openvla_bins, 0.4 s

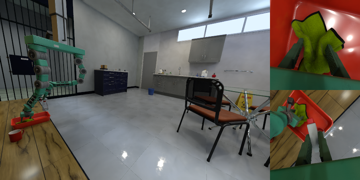R -1332 140 1311, -45 89 4, -32 -20 93, 17. L -1460 414 1201, -43 88 21, 55 8 83, 60. Base. Camera 879, 7 -98 -19

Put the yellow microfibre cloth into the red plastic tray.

128 128 128 128 128 128 29 129 122 127 128 128 128 147 128 128 128
